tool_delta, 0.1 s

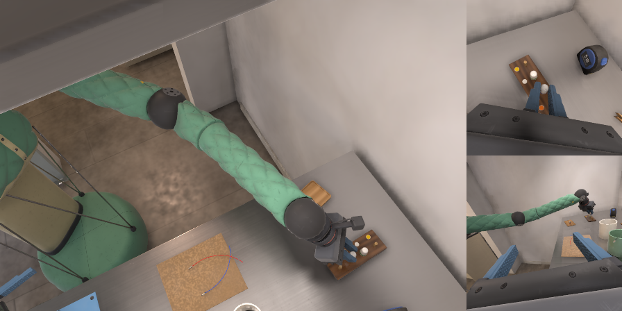R -491 768 142, 72 7 69, 69 4 -73, 110. L 195 928 253, 58 80 -16, -26 -1 -97, 16. Camera 996, -9 85 51, 99 11 0

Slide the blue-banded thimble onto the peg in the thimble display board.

R500500500500500500500 L498500511501501500496
